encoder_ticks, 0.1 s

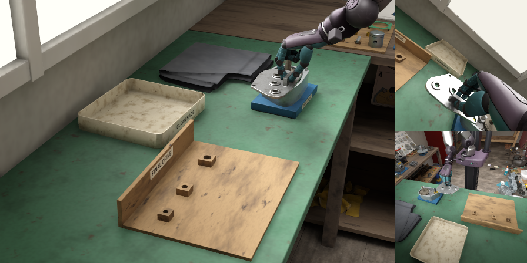R joints 62 35 62 137 27 -25 -55, 463 5 158, 19 3 -98, 97 13 20, 5, tips 15 38 125, 21 58 125, 4 57 126, -10 40 66, -22 39 59. Torso joints 690. Camera -76 1358 770, 45 -76 -47, -86 -51 1
2759,2441,2757,3608,2350,1761,1420,5,15,38,125,21,58,125,4,57,126,-10,40,66,-22,39,59,690

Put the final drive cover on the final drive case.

2890,2450,2764,3548,2270,1882,1396,0,16,57,118,20,48,121,5,47,121,-10,40,67,-21,39,60,690
